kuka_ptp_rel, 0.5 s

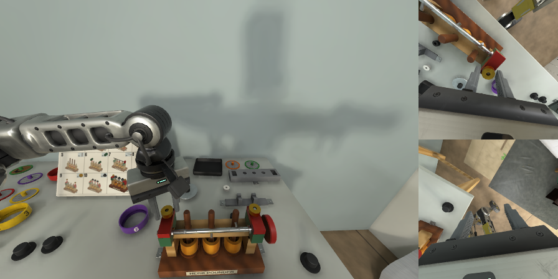R joints 126 88 -120 125 -85 95 66, 319 -360 150, 0 0 -100, -48 -88 0, 69. L joints 101 55 -87 131 -77 95 119, 319 177 185, 0 0 -100, -67 74 0, 34. Torso joints 372. Base. Camera 129 23 477, 87 23 -44, 26 -97 0

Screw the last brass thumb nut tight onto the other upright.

R: PTP_REL {A1 -0.08, A2 0.00, A3 -0.07, A4 0.00, A5 -0.08, A6 -0.11, A7 0.00}
L: PTP_REL {A1 1.82, A2 0.00, A3 -2.15, A4 0.00, A5 0.34, A6 -1.13, A7 34.22}
L: GRIP(2.4)
